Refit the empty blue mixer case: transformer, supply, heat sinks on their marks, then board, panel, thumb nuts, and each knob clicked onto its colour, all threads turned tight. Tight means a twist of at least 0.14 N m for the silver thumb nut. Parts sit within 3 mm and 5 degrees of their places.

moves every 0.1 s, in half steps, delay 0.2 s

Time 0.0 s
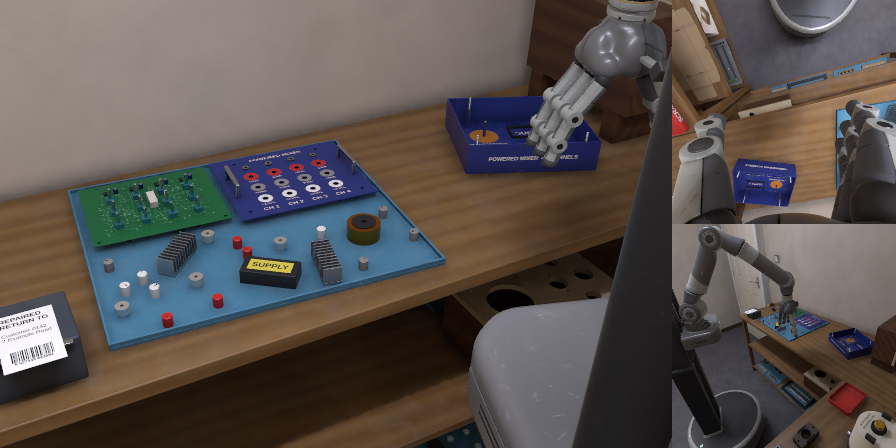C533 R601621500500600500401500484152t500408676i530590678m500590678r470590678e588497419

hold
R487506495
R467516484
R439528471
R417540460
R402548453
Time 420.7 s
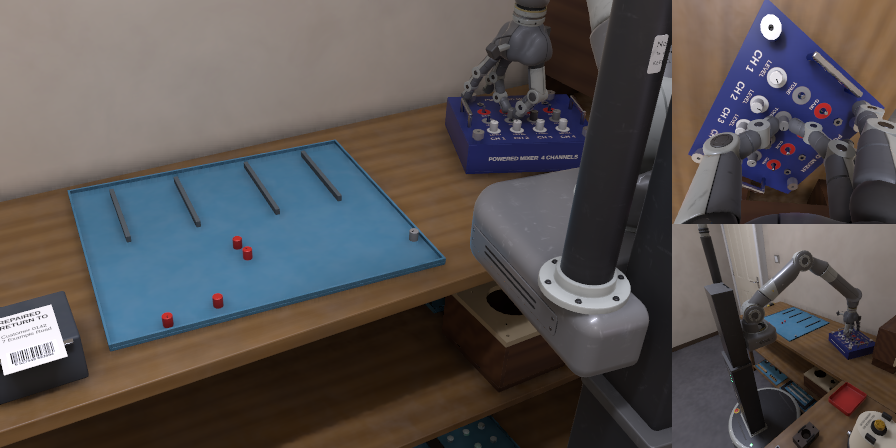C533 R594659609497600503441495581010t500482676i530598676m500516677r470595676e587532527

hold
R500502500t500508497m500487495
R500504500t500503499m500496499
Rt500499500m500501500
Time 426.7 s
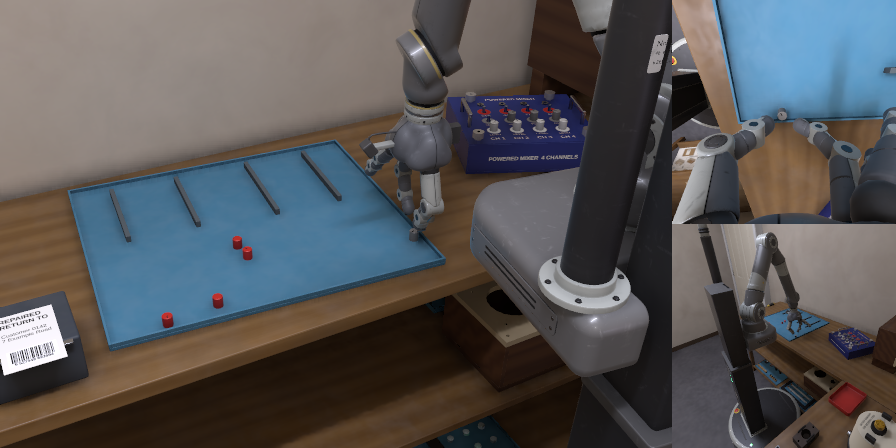C533 R538668526499600504468495594024t500475676i530625657m500523678r470624657e556509486

hold
R500518500
R500534500
R500538500t500503499i500499501m500495498r500499501
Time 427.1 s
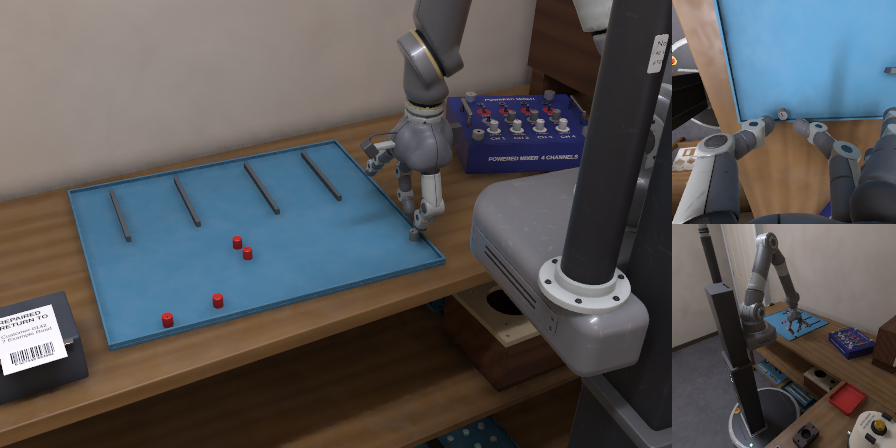C533 R539668526498600505467495594024t500475676i530625657m500523678r470624657e556509486

R500530500t500502500i500501500m500498500r500501500
R500516500t500504499i500498502m500494499r500499501
Rt500508498i500493506m500489497r500494505
Rt500500501i500500499m500501501r500500499
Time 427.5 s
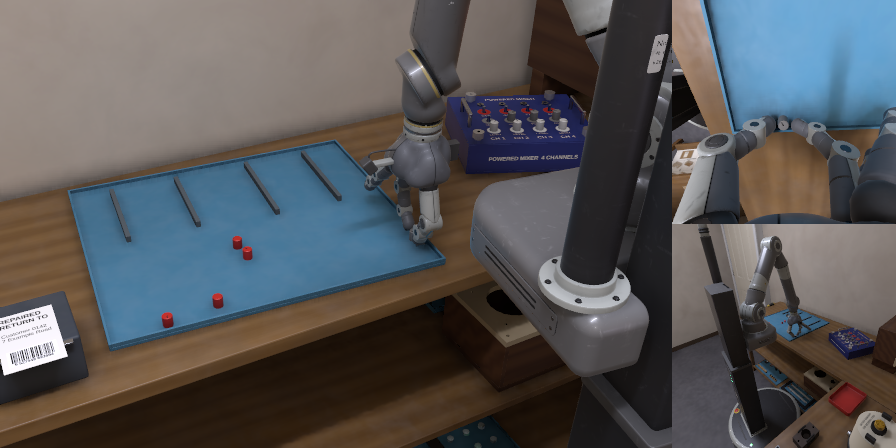C533 R539676526499600504467496594020t500477675i530625656m500520677r470625657e553514492

Rt500498501i500504496m500503502
Rt500502499i500506495m500496499r500505495
Rt500508497i500501499m500487495r500501499
Rt500511496i500496503m500483493r500497503
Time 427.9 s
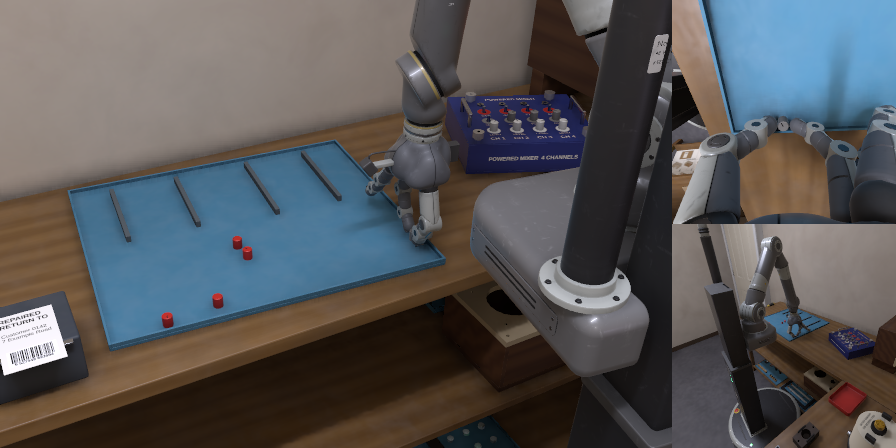C533 R538676526499600504467495594017t500478676i530619662m500518678r470619662e553514493

Ri500491507r500495504
Rt500510497i500492506r500494504
Ri500492506r500494504
Ri500492505r500495504
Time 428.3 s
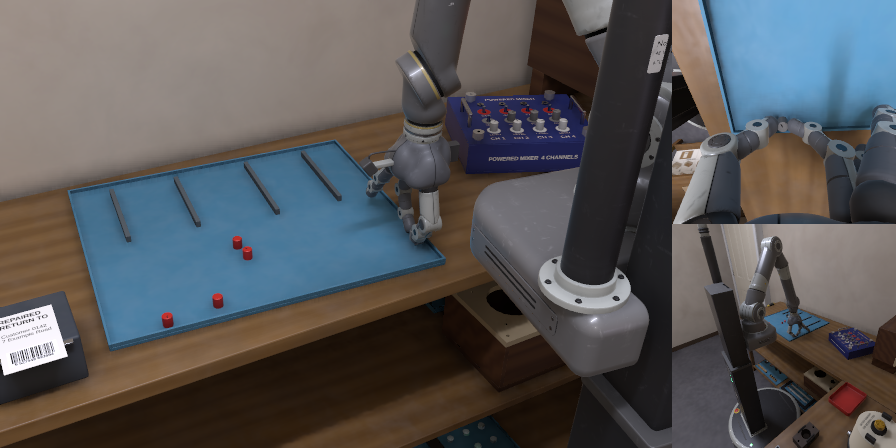C533 R538676526498600504467495594010t500481675i530615665m500514677r470614666e553514493

Ri500493504r500494504
R500496500
R501478502i500494503r500497502
R504454502i500494503r500498501
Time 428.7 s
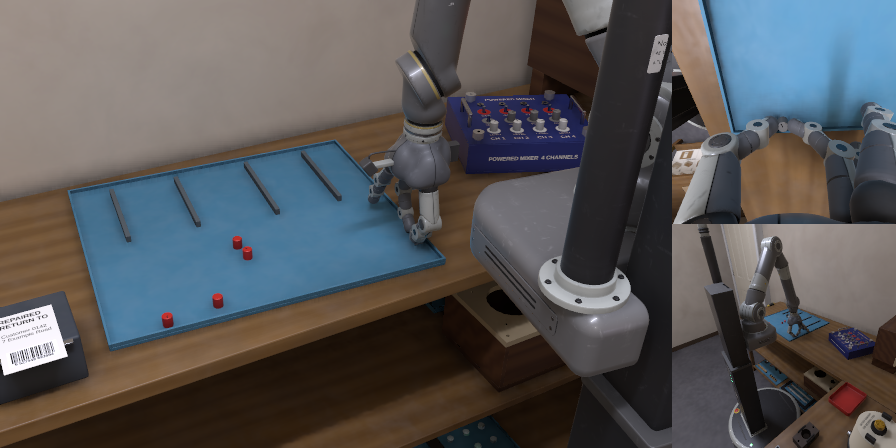C533 R538676526498600504467495594010t500481675i530605671m500515677r470607671e553514493

R509426513497504499500i500494503r500499500
R518410529497510499500i500495502
R530414555500516500500i500496502r500498501
R541428578500522500500i500496501r500496502
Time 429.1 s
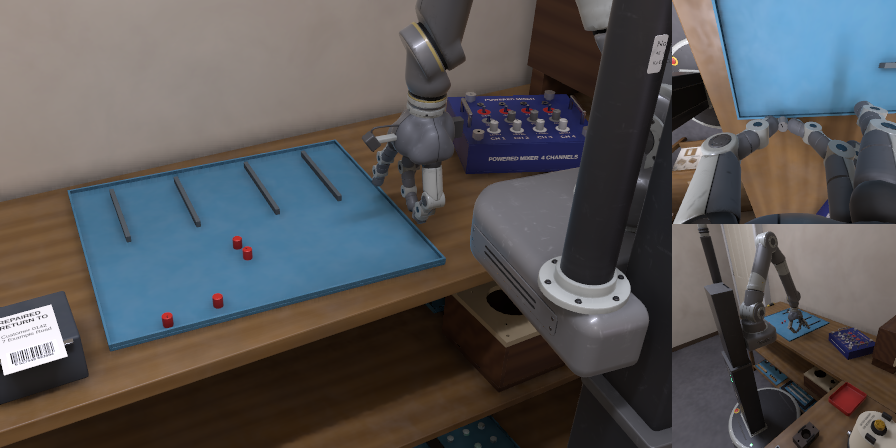C533 R540663528498600504470496595010t500481675i530599675m500515677r470604673e558508485

R549452597499528498500
R555478605499530498500
R557494609499532498500r500497501
R558498610502532499500
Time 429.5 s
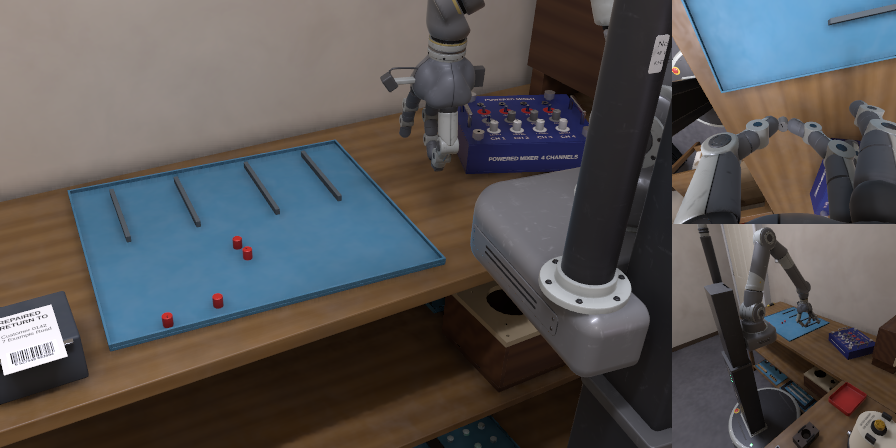C533 R549650546499600504487496599010t500481675i530594676m500515677r470600674e566503482

R559500608502530499500m500486495r500497501
R559500608500530500500r500497501
R557500609501532502500e492544563
R557500609503532501500e495548564
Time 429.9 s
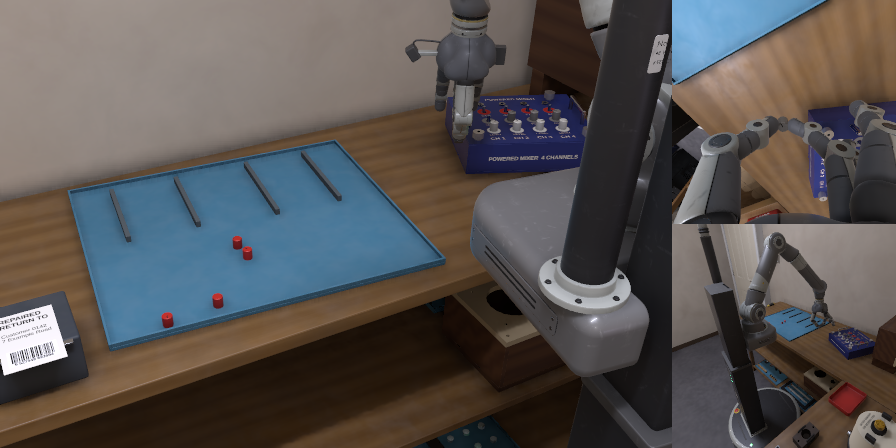C533 R563649570500600503512497599010t500481675i530594676m500515677r470597675e565510496

R556500607502532499500
R557502604502530499500
R550510594503526501500
R539520575503522501500
